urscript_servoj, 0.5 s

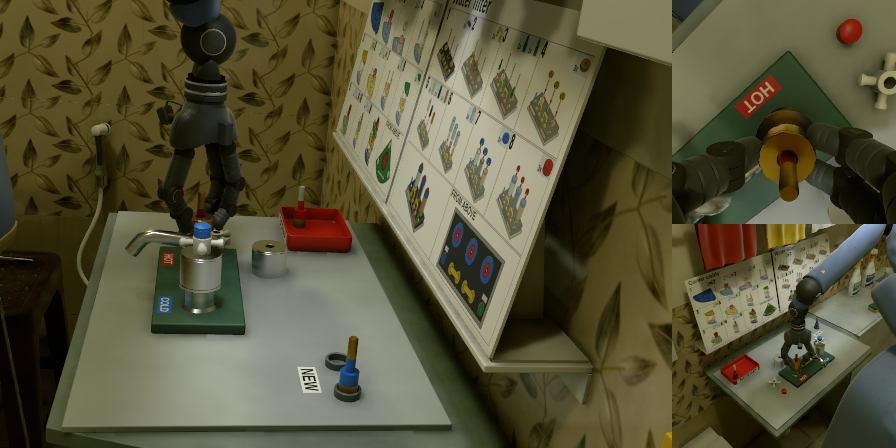R joints 130 13 -109 129 -59 24 144, 500 65 95, -1 0 -100, 47 88 -1, 30, tips 0 -27 176, 15 26 178, -15 26 178. Torso joints 506. Camera 816 -1072 510, -9 94 -33, 99 13 10
servoj([2.2613, 0.2329, -1.9067, 2.2497, -1.0218, 0.4257, 2.5104])
rq_move(205)
set_thumb([0.000, -0.027, 0.176])
set_index([0.015, 0.026, 0.178])
set_middle([-0.015, 0.026, 0.178])
set_torso([0.506])

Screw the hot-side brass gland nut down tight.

servoj([2.2606, 0.2335, -1.9078, 2.2522, -1.0180, 0.4227, 2.4365])
rq_move(189)
set_thumb([0.000, -0.032, 0.177])
set_index([0.015, 0.030, 0.178])
set_middle([-0.015, 0.031, 0.178])
